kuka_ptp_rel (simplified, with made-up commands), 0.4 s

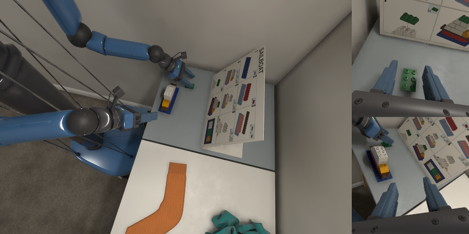R joints 0 -44 141 26 -46 111, 344 -148 951, 77 31 -56, 61 -61 51, 50. L joints -12 -6 93 9 -34 168, 553 91 804, 75 -26 -60, -33 -95 0, 50. Torso joints 695. Base. Camera 387 -413 1512, 9 40 -91, 99 -11 5

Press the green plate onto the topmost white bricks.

R: PTP_REL {A1 0.06, A2 -0.02, A3 -0.01, A4 0.08, A5 0.00, A6 -0.09}
L: PTP_REL {A1 0.12, A2 0.65, A3 -4.42, A4 1.24, A5 3.69, A6 -1.48}
